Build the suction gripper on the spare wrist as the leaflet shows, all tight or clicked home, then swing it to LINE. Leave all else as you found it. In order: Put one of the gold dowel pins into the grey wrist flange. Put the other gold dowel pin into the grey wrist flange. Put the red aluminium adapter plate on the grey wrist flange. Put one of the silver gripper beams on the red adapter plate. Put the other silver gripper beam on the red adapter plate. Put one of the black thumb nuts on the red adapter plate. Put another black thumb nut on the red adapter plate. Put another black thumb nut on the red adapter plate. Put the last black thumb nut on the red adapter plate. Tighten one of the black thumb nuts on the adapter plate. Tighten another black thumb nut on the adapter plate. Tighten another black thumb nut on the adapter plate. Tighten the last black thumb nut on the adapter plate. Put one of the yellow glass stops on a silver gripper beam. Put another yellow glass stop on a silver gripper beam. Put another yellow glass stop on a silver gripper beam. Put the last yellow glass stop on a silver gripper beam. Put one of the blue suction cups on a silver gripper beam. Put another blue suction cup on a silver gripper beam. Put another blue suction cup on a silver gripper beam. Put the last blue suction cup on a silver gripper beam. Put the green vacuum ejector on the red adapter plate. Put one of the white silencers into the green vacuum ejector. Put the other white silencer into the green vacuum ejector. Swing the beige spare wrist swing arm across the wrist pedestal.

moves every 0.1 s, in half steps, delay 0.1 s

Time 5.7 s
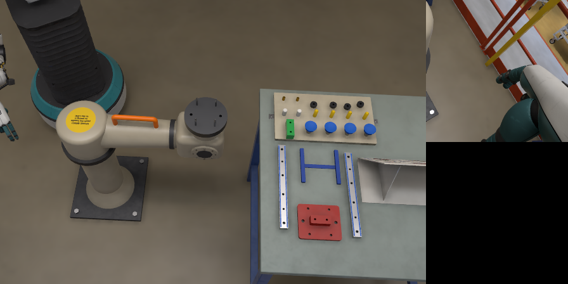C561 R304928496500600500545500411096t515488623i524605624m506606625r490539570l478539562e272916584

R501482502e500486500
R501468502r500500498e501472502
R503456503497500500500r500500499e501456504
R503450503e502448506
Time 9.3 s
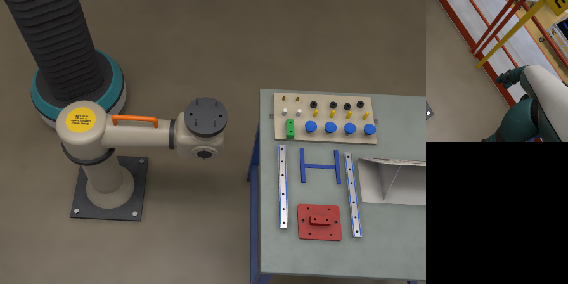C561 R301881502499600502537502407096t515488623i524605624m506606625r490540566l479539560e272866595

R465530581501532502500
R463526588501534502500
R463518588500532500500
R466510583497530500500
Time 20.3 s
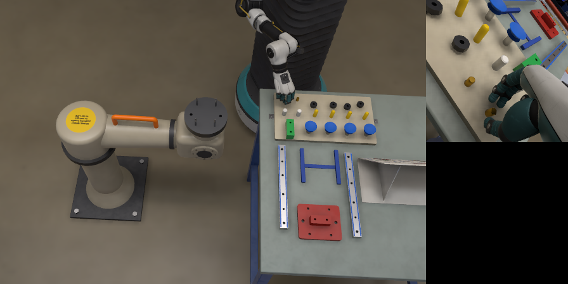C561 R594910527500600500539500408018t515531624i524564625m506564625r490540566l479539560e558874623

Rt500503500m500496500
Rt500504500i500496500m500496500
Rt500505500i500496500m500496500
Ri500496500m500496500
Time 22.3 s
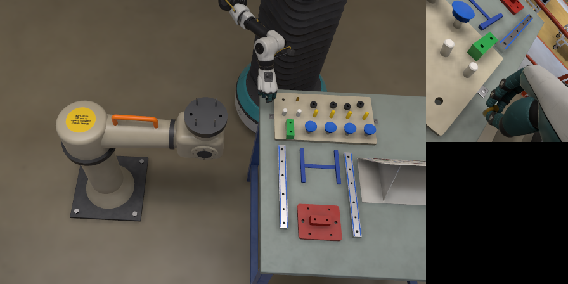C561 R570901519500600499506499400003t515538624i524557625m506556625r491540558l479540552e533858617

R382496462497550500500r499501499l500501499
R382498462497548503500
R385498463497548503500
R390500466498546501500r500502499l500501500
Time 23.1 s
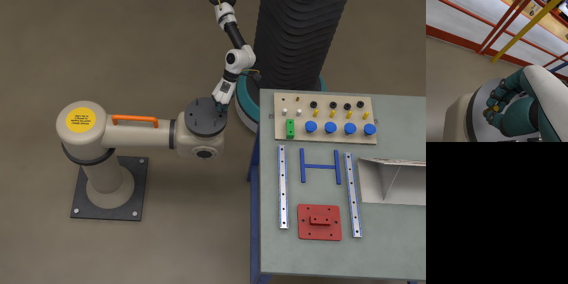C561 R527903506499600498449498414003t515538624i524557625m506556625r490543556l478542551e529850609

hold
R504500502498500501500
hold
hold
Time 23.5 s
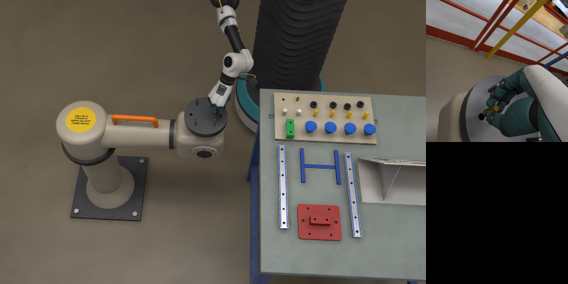C561 R526905505498600497447497415003t515538624i524557625m506556625r490543556l478542551e530851609

R503502503497500500500
R504506507
R502508509494500500500
R502508509494500500500
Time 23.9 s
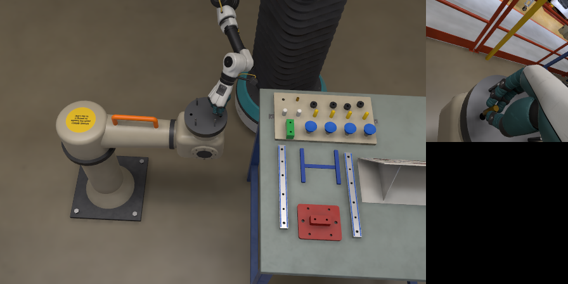C561 R527907506498600496447496415003t515538624i524557625m506556625r490543556l478542551e530851610

R502510506
R503510503
R503506500
hold
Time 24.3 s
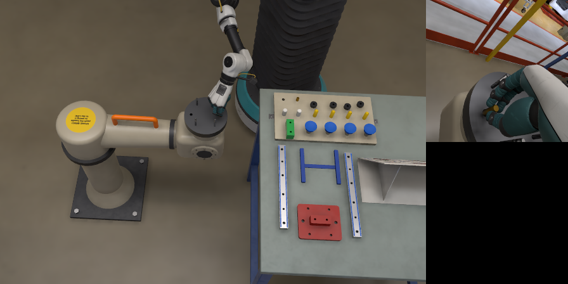C561 R527909507499600494447494415003t515538624i524557625m506556625r490543556l478542551e530852611

hold
hold
R501502502
R501510502
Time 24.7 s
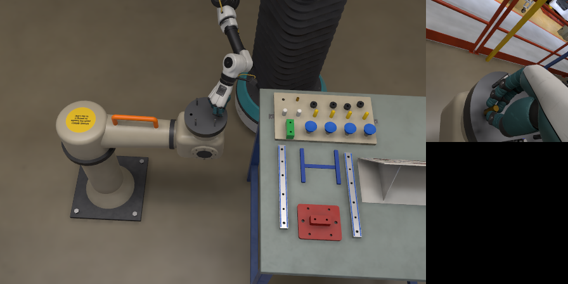C561 R527909507499600494447494415003t515538624i524557625m506556625r490543556l478542551e531853611

R501514502
R503514500
hold
hold
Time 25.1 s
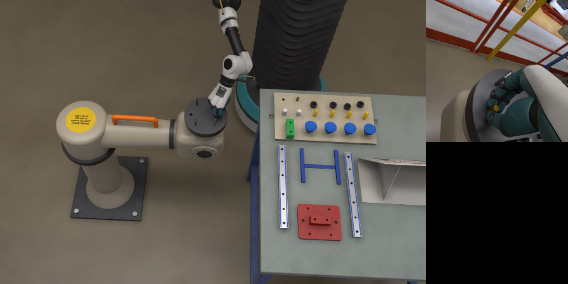C561 R527912507499600494447494415003t515539624i524557625m506556625r490543556l478542551e533855611

R503498503
hold
hold
Rt500505499i499497499m500497499
Rt500499500i500499500m500499500
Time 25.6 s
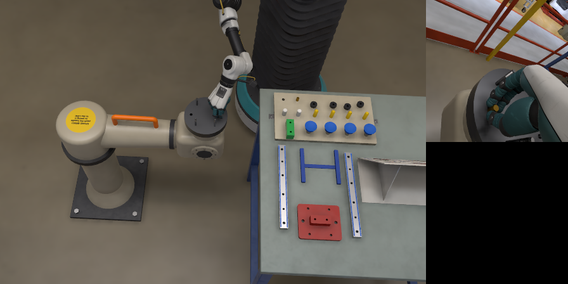C561 R527912507499600494447494415003t515539624i524557625m506556625r490543556l478542551e533855611

Rt500498500i500502500m500502500
Rt500496500i500504500m500504500
Rt500492500i500507500m500508500r500499502l500499501
Rt500490500i500508500m500508500r500497503l500500503
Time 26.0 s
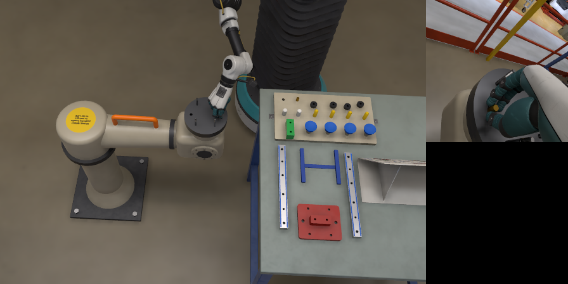C561 R527912507499600494447494415008t515537624i524560625m506560625r490543556l478542551e533855611

Rt499490500i500504500m500504500r500498506l500499504
Rt499491501i499500500r500499504l501497504
Rm500499500l501498505
Rr500500502
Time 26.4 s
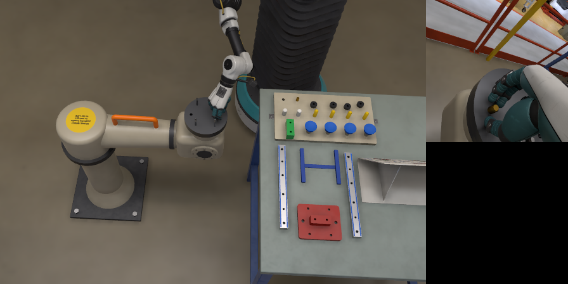C561 R527912507499600494447494415022t515528624i524565626m506565625r490540561l478539556e533855611

R501498502r500500502
Rr500500502l500500502
R501488502t500498500r500500502
R504470502r500500502
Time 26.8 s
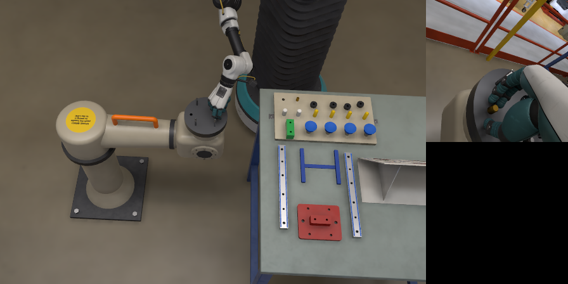C561 R527912507499600494447494415024t515526624i523564626m506565625r490540564l478539559e532854611

R520458504498492501500t500501500r500500502
R547464512500482500500t500503500
R575476519503472500500i500501500
R596484522503466500500t500502500
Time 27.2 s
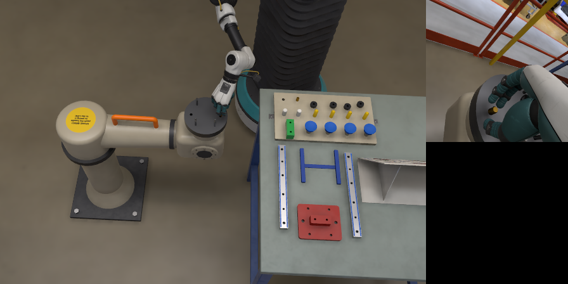C561 R534906509499600494457494410022t515528624i523564626m506565625r490540566l478539560e528851613

R610488526503462500500m500501500
R617492528503458500500
R623492528504456499500t500499500i500501500
R624492527504456499500
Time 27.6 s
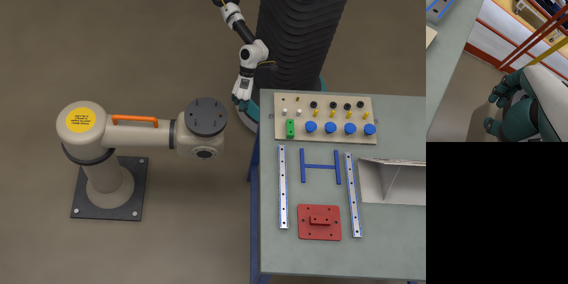C561 R557904514500600496483496402022t515528624i523565626m506566625r490540566l478539560e534858617

R624492527503454500500m500501500
R624494530503454500500
R624494530503454500500i500501500
R623492528503456500500
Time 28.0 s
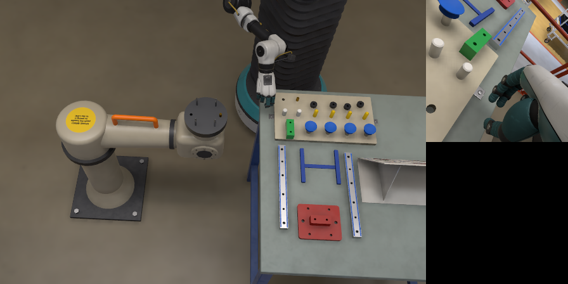C561 R581904520500600498514498401024t515527624i523566626m506566625r490540566l478539560e548869619

R624492527503456500500t500499500m500501500
R623492528503456500500
R606494524503462500500
R571494518501474502500
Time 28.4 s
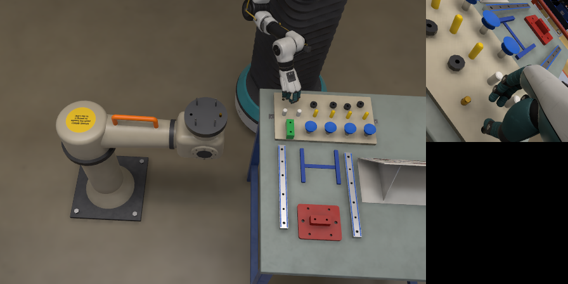C561 R605902525500600500542500409025t515527624i523567626m506567625r490540566l478539560e570877619

R535496509501486502500
R512498505
hold
hold
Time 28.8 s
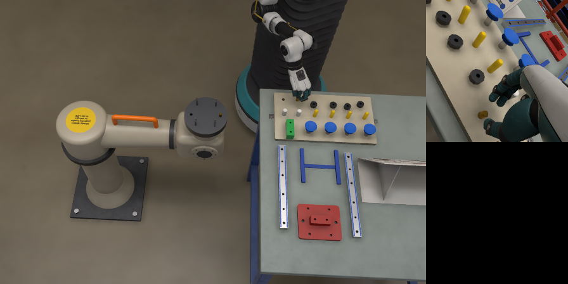C561 R609902526500600500548500412025t515527624i523567626m506567625r490540566l478539560e575878619

hold
R501510502
R501524502
R501532502
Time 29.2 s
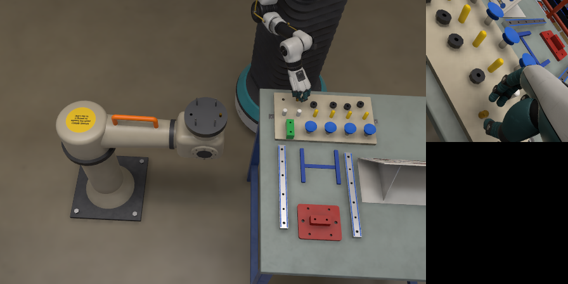C561 R609905526500600500547500412025t515527624i523567626m506567625r490540566l478539560e575878620

R501532502t500505500i500494500m500495500
R501524502
R501514502t500505500i500494500m500495500
Rt500504500i500494500m500495500
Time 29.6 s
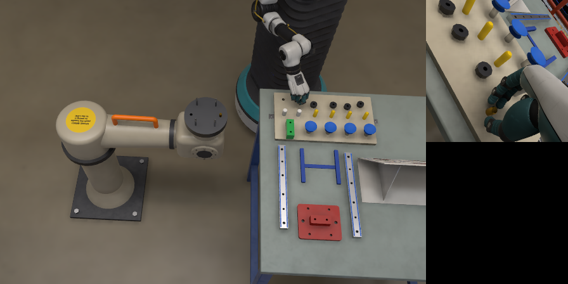C561 R609910527500600500547501412016t515531624i523561626m506563625r490540566l478539560e575879621

Rt500504500i500494500m500495500
Rt500504500i500494500m500495500
Rt500504500i500494500m500494500
Rt500505500i500494500m500494500
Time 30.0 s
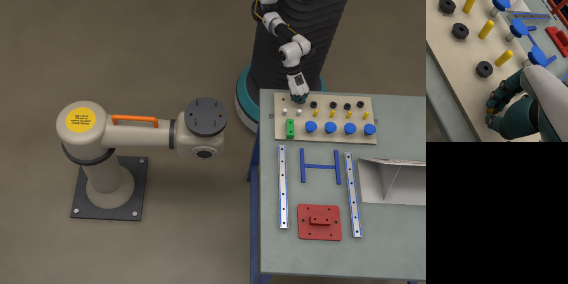C561 R609910526500600500547500412006t515535625i524555626m506557626r490540566l478539560e575879622

Rt500502499i500497499m500499499
Rt501507498i499497498m500498498r500500499l501500499
Rt501511496i498496498m499496497r500500497l501500497
Rt501513496i498495498m499495497
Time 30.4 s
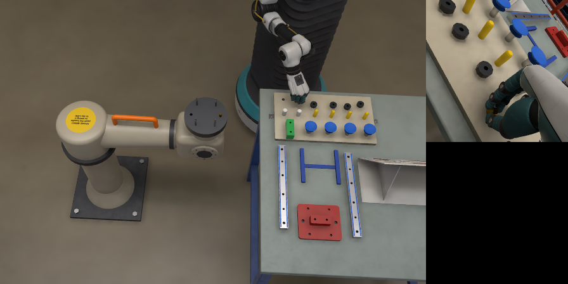C561 R609910526500600500547500412004t515536624i524554626m506556625r490540565l479539559e575879622

R501486502i499493497m499494497r500500497l501500497
R501466502r500500497l501500497
R493452498499504498500
R480452496500512500500i498495498m500493497r500500497l500500498
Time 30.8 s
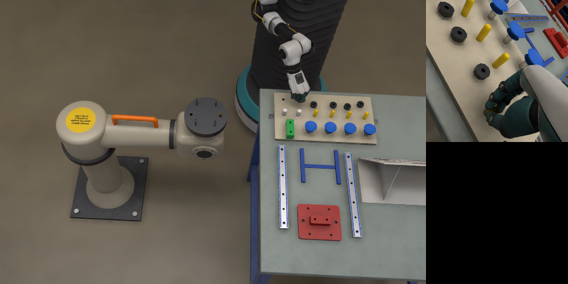C561 R609905526500600500547500412001t515538624i524551625m506556625r490540561l479539555e574878620

R454464493500526500500i498496499r500500497l500500498
R426478488500542500500
R397490486500556500500r500501498l500501498
R384492482498566501500
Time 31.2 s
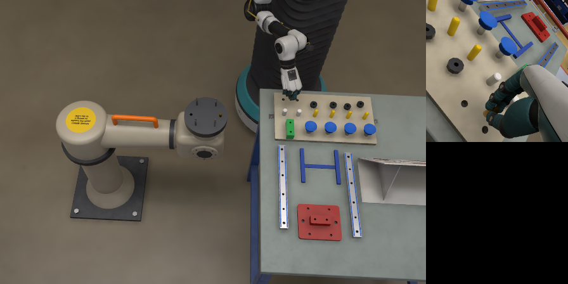C561 R595901524500600500522500402001t515538624i524552625m506556625r491540558l479540553e562875619

R377494480498570501500
R372496479498570501500r499501499l500501499
R370498479498568501500
R370498479498564501500
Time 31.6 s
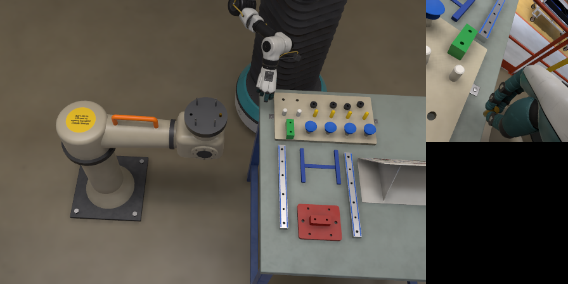C561 R569900520500600499475499403001t515538624i524552625m506556625r490541557l478541552e545867618

R370498479498560501500r500502499l500501499
R370496479498554501500
R370496479498550501500
R371496480500544503500
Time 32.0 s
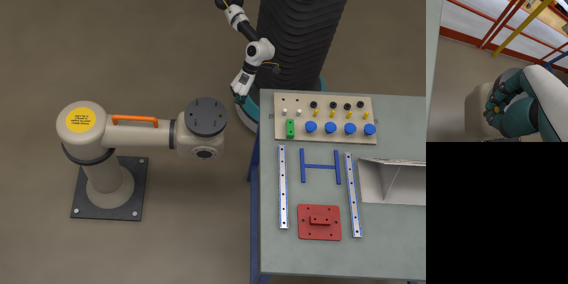C561 R542901515500600499440499420001t515538624i524551625m506556625r490543556l478542551e532855613

R371496480500540503500
R372496479500536503500
R375496479497532503500
R379498481497530503500
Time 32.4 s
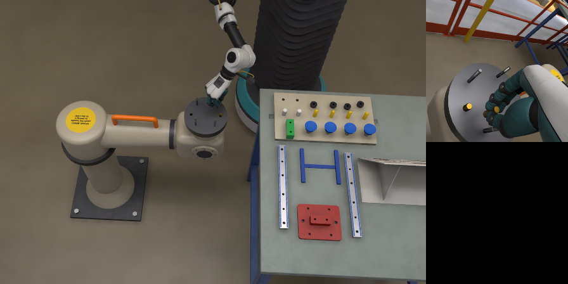C561 R516901510498600499422498438001t515538624i524551625m506556625r490543556l478542551e526846608

R389504483498528501500
R403512484500524503500
R433518490500516503500
R469518498500508503500
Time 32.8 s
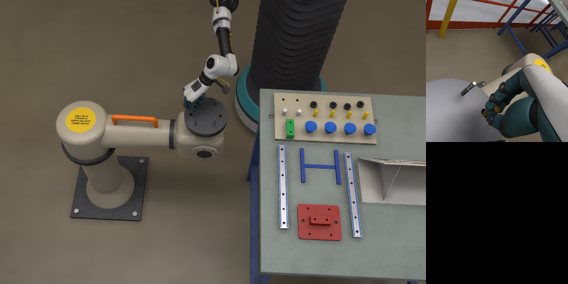C561 R496903507498600498412497452001t515538624i524551625m506556625r490543556l478542551e530846601

R496512501
hold
R504498502
hold
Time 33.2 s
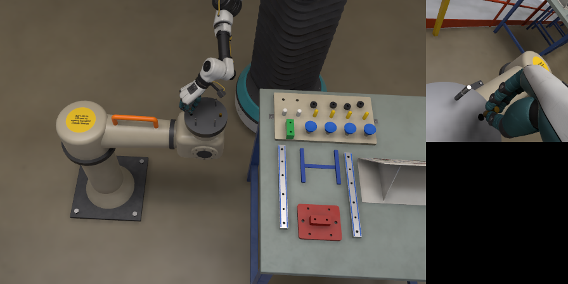C561 R495905507497600498412496453001t515538624i524551625m506556625r490543556l478542551e532848600

Rt500510497i499497499
hold
R505500503
R507504502498500501500
R508508503498500504500
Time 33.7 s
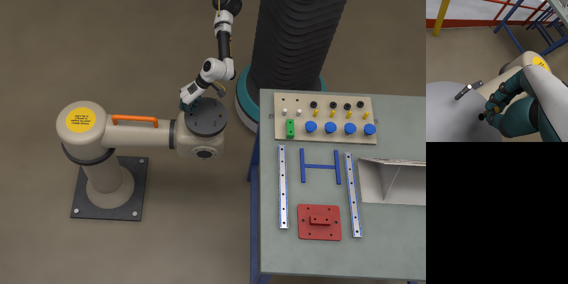C561 R495906507497600498412496453001t515538624i524551625m506557626r490543556l478542551e533848600

R507508502
R504510502
R501508502
R503506503
